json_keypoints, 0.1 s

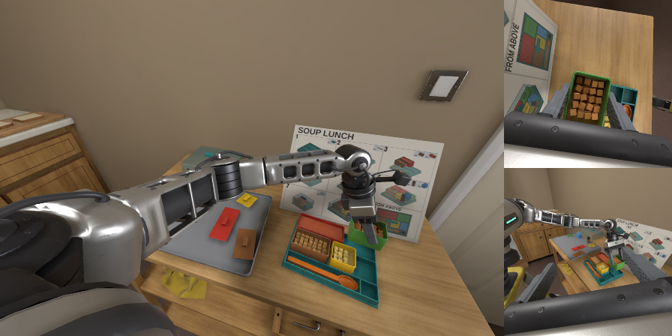R 302 -267 1147, 26 95 -15, 95 -22 21, 110. L 546 -4 902, 9 -46 -88, -98 -20 0, 58. Base. Head 37 34. Camera 111 53 1305, 66 50 -56, 60 -80 0
{"right": {"points": [271.4, -381.8, 1164.8, 240.6, -252.7, 1133.2, 364.3, -281.9, 1160.5]}, "left": {"points": [534.8, 50.8, 1008.1, 508.1, -12.1, 902.1, 584.2, 3.6, 902.1]}, "base": [0.0, 0.0, 0.000], "head": [0.647, 0.595]}

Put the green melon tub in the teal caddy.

{"right": {"points": [271.5, -381.7, 1164.6, 240.7, -252.6, 1133.0, 364.4, -281.9, 1160.3]}, "left": {"points": [535.6, 51.4, 996.2, 511.1, -10.2, 889.9, 581.4, 4.3, 889.5]}, "head": [0.645, 0.595]}
